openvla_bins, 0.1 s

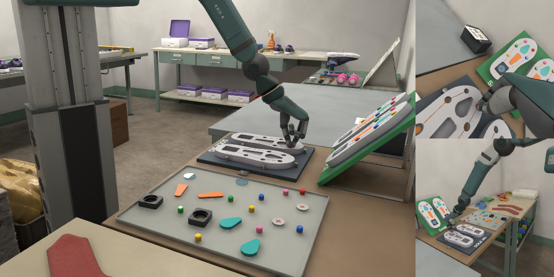R 238 11 980, -2 94 34, 96 11 -26, 0, tips 15 42 124, 17 53 126, 6 44 69. Camera 388, 0 -94 -34

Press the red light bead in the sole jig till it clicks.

128 129 128 128 128 128 0 128 127 129 128 129 129 128 128 128
